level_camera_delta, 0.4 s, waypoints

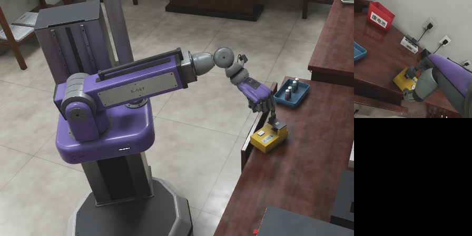R 185 897 1019, 12 99 -9, 78 -15 -60, 30, tips 15 14 122, 15 82 122, 6 36 87, -8 31 78, -18 32 70. Camera 990, -8 66 75, 99 12 0

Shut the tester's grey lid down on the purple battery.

R494437501495500493517t500489500i500512499m500499500r500500499l500500500
